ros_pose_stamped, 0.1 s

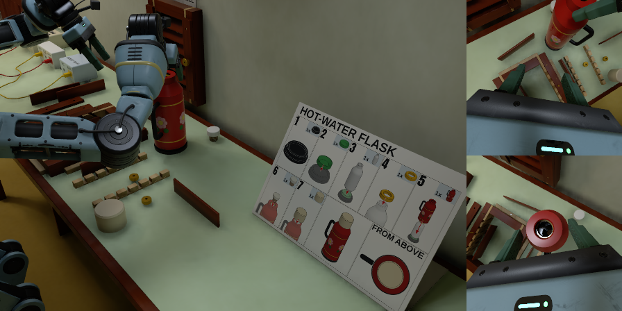R 618 -92 243, 37 44 -82, 76 -65 -1, 86. L 493 56 264, 42 -28 -86, -55 -83 0, 70. Base. Camera 121 -1189 740, 47 70 -54, 83 -56 0
right_pose: {position: {x: 0.6177, y: -0.0925, z: 0.2425}, orientation: {x: -0.866, y: -0.400, z: -0.272, w: 0.129}}
right_gripper: {position: 0.0860}
left_pose: {position: {x: 0.4935, y: 0.0559, z: 0.2643}, orientation: {x: 0.923, y: -0.279, z: 0.253, w: 0.077}}
left_gripper: {position: 0.0697}
base: {forward: 0.0000, left: 0.0000, turn_left: 0.000}

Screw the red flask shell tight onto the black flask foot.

right_pose: {position: {x: 0.6179, y: -0.0925, z: 0.2425}, orientation: {x: -0.864, y: -0.410, z: -0.263, w: 0.129}}
base: {forward: -0.0002, left: -0.0001, turn_left: 0.000}
